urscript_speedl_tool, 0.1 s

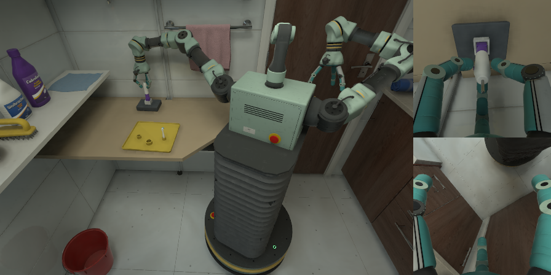R 551 479 938, 2 96 -29, -29 29 91, 142, tips 0 -82 147, 71 41 147, -71 41 147. L -389 611 1243, -2 100 -1, -93 -2 -37, 30, tips 0 23 146, 20 -11 146, -20 -11 147. Base. Camera 768, -1 64 77, 100 2 0

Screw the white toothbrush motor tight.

speedl(in_tool([0.000, 0.000, 0.000, 0.00, 0.00, 0.00]), a=5) # right
rq_move(0) # right
set_thumb([0.000, 0.000, 0.000]) # right
set_index([0.000, 0.000, 0.000]) # right
set_middle([0.000, 0.000, 0.000]) # right
speedl(in_tool([0.000, -0.004, -0.006, 0.03, -0.01, -2.12]), a=5) # left
rq_move(199) # left
set_thumb([0.000, 0.000, 0.000]) # left
set_index([0.000, 0.000, 0.000]) # left
set_middle([0.000, 0.000, 0.000]) # left
set_base([0.000, 0.000, 0.00])
